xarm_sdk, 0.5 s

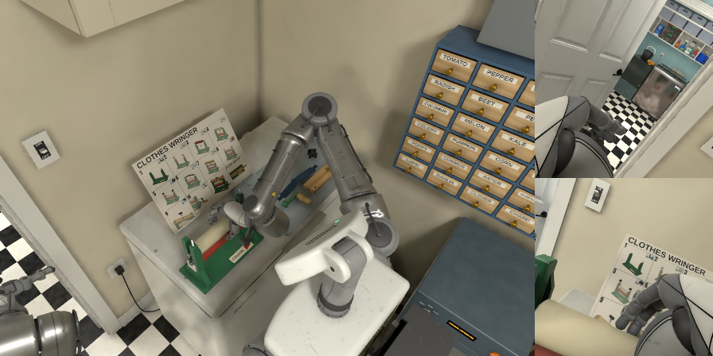R 506 -55 157, 34 23 -91, 94 -3 35, 51, tips 13 17 134, 25 84 135, 7 85 136, -11 44 69. L 605 422 376, 62 -65 -44, -69 -72 7, 104, tips 9 10 133, 25 -112 135, 6 -113 135, -11 -113 131. Base. Camera -74 335 1124, 47 -49 -73, -71 -70 1
right.set_servo_cartesian([505.9, -54.8, 157.4, 159.2, -12.9, 93.3])
right.set_gripper_position(421)
right.move_thumb(13.1, 17.0, 133.9)
right.move_index(25.4, 83.9, 135.4)
right.move_middle(6.7, 85.3, 135.7)
right.move_ring(-10.6, 44.3, 68.6)
left.set_servo_cartesian([605.4, 421.7, 375.7, 170.8, -63.6, -35.8])
left.set_gripper_position(850)
left.move_thumb(8.8, 9.9, 133.1)
left.move_index(24.9, -112.4, 134.9)
left.move_middle(6.5, -112.6, 135.3)
left.move_ring(-11.4, -113.2, 131.3)
base.move(0.0, 0.0, 0.0)

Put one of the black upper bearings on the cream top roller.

right.set_servo_cartesian([498.8, -55.2, 188.6, 159.5, -12.7, 92.9])
right.set_gripper_position(448)
right.move_thumb(13.2, 15.4, 133.8)
right.move_index(25.8, 86.6, 135.5)
right.move_middle(6.9, 87.2, 135.6)
right.move_ring(-10.6, 43.8, 71.7)
left.set_servo_cartesian([605.8, 421.7, 375.7, 171.0, -63.6, -36.0])
left.move_middle(6.5, -112.5, 135.3)
base.move(0.1, -0.1, 0.0)
